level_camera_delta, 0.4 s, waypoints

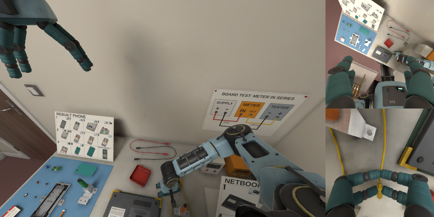R 30 706 194, 0 100 0, -98 0 -21, 0, tips 19 -5 108, 19 7 108, -19 10 107, -19 -11 107. L -255 78 266, 0 100 0, 94 0 34, 112, tips 19 66 131, 19 -66 131, -19 -66 131, -19 66 131. Base. Camera 1542, 0 61 79, 100 0 0

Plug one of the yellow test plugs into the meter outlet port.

R497439479497503496500t500508494i500487490m500488491r500512491 L500500500 B500500500
